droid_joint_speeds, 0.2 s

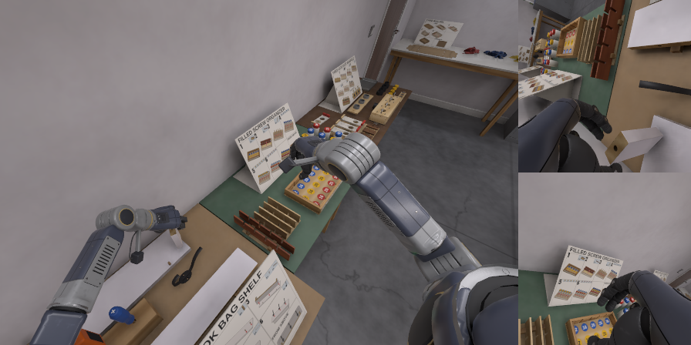R joints 55 53 -65 118 28 -85 36, 520 -211 1284, 26 0 -97, 97 0 26, 40, tips 15 20 125, 24 74 125, 7 74 125, -10 40 66, -22 39 60. L joints 44 36 -61 68 54 -59 -85, 575 209 1014, 39 21 -90, -20 97 14, 40, tips 15 -19 125, 24 -74 125, 7 -74 125, -10 -41 64, -22 -39 58. Torso joints 843. Base. Camera 114 -16 1706, 69 -14 -71, -20 -98 0

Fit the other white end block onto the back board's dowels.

[0.00, 0.00, 0.00, 0.01, 0.00, -0.01, 0.00, 0.59, 0.000, 0.000, 0.000, 0.000, 0.000, 0.000, 0.000, 0.000, 0.000, 0.000, 0.000, 0.000, 0.000, 0.000, 0.000, -0.45, 0.45, 0.20, -0.59, 0.34, -0.45, 0.41, 0.59, 0.000, 0.000, 0.000, 0.000, 0.000, 0.000, 0.000, 0.000, 0.000, 0.000, 0.000, 0.005, -0.001, 0.001, 0.008, 0.000, 0.000, 0.000, 0.00]
